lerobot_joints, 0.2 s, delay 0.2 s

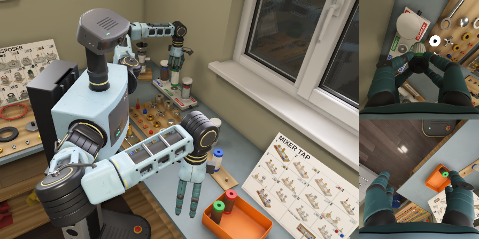R joints 147 59 -123 110 -59 98 135, 401 -266 402, 0 0 -100, 0 100 0, 112, tips 19 -66 131, 19 66 131, -19 66 131, -19 -66 131. L joints 73 121 -79 87 99 -87 41, 201 673 241, 1 -1 -100, -27 -96 1, 16, tips 19 15 130, 19 -17 130, -19 -18 130, -19 17 130. Torso joints 718. Base. Camera 412 -782 1061, -9 77 -63, 98 17 8
{"right_j1.pos": 147.0, "right_j2.pos": 59.3, "right_j3.pos": -122.8, "right_j4.pos": 109.7, "right_j5.pos": -59.0, "right_j6.pos": 98.5, "right_j7.pos": 134.7, "right_grip.pos": 100, "right_thumb_x.pos": 18.6, "right_thumb_y.pos": -65.8, "right_thumb_z.pos": 131.2, "right_index_x.pos": 18.6, "right_index_y.pos": 65.7, "right_index_z.pos": 131.2, "right_middle_x.pos": -18.6, "right_middle_y.pos": 65.7, "right_middle_z.pos": 131.2, "right_ring_x.pos": -18.6, "right_ring_y.pos": -65.7, "right_ring_z.pos": 131.2, "left_j1.pos": 73.3, "left_j2.pos": 120.9, "left_j3.pos": -79.2, "left_j4.pos": 87.4, "left_j5.pos": 99.3, "left_j6.pos": -86.7, "left_j7.pos": 41.3, "left_grip.pos": 14, "left_thumb_x.pos": 19.3, "left_thumb_y.pos": 15.2, "left_thumb_z.pos": 129.7, "left_index_x.pos": 18.6, "left_index_y.pos": -16.6, "left_index_z.pos": 130.1, "left_middle_x.pos": -18.6, "left_middle_y.pos": -18.4, "left_middle_z.pos": 130.1, "left_ring_x.pos": -18.6, "left_ring_y.pos": 17.1, "left_ring_z.pos": 130.0, "t1.pos": 718.4, "forward.pos": 0.0, "left.pos": 0.0, "turn_left.pos": 0.0}

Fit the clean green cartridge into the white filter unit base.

{"right_j1.pos": 147.1, "right_j2.pos": 59.3, "right_j3.pos": -122.8, "right_j4.pos": 109.7, "right_j5.pos": -59.0, "right_j6.pos": 98.5, "right_j7.pos": 134.6, "right_grip.pos": 100, "right_thumb_x.pos": 18.6, "right_thumb_y.pos": -65.8, "right_thumb_z.pos": 131.2, "right_index_x.pos": 18.6, "right_index_y.pos": 65.7, "right_index_z.pos": 131.2, "right_middle_x.pos": -18.6, "right_middle_y.pos": 65.7, "right_middle_z.pos": 131.2, "right_ring_x.pos": -18.6, "right_ring_y.pos": -65.7, "right_ring_z.pos": 131.2, "left_j1.pos": 72.2, "left_j2.pos": 106.5, "left_j3.pos": -86.0, "left_j4.pos": 56.0, "left_j5.pos": 101.6, "left_j6.pos": -81.8, "left_j7.pos": 23.2, "left_grip.pos": 1, "left_thumb_x.pos": 18.3, "left_thumb_y.pos": -4.5, "left_thumb_z.pos": 120.8, "left_index_x.pos": 18.6, "left_index_y.pos": 14.2, "left_index_z.pos": 113.1, "left_middle_x.pos": -18.6, "left_middle_y.pos": 13.5, "left_middle_z.pos": 113.2, "left_ring_x.pos": -18.6, "left_ring_y.pos": -13.5, "left_ring_z.pos": 113.1, "t1.pos": 718.3, "forward.pos": 0.0, "left.pos": 0.0, "turn_left.pos": 0.0}
